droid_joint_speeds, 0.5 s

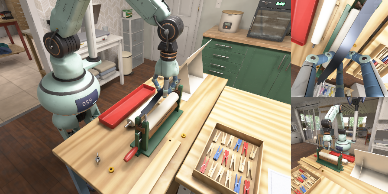R joints -10 26 97 -1 52 11, 503 92 214, 0 0 -100, 100 0 0, 23, tips 0 -21 147, 17 10 146, -16 10 146. Torso joints 315. Base. Camera 754 -429 598, -45 68 -58, 83 56 2

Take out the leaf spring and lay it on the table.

[-0.20, 0.09, -0.36, -0.02, 0.27, 0.20, 0.85, 0.000, 0.000, 0.000, 0.000, 0.000, 0.000, 0.000, 0.000, 0.000, 0.000, 0.000, 0.000, 0.000]
